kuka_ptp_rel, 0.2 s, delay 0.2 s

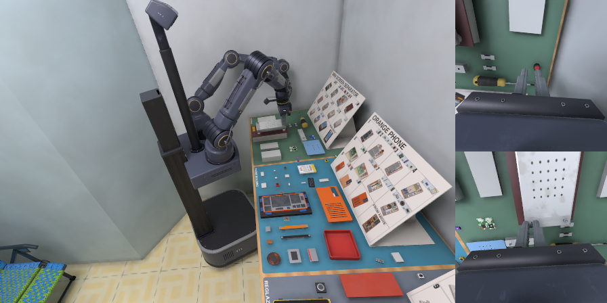R joints -9 40 9 96 -31 53 62, 481 -96 98, 1 3 -100, 42 91 3, 8. L joints -12 57 1 56 -21 72 -5, 620 104 122, 0 0 -100, 42 91 0, 14. Torso joints 498. Base. Camera -142 -1081 766, 21 79 -57, 91 -37 -19

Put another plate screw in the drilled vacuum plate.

R: PTP_REL {A1 0.04, A2 0.29, A3 -0.16, A4 0.14, A5 -0.14, A6 -0.45, A7 0.07}
R: GRIP(0.0)
